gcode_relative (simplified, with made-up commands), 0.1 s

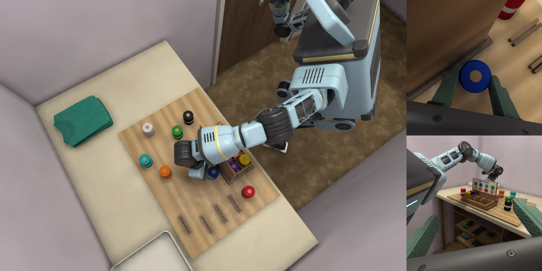R 371 -61 243, -12 99 2, 95 11 28, 110. L 362 672 74, -50 -7 -86, -14 99 0, 44. Base. Camera 336 867 1051, 11 -31 -94, -93 -38 1

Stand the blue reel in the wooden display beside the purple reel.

T2 G91 G1 X0.0 Y-0.1 Z0.8 A0.0 B0.0 C0.0 S34.3
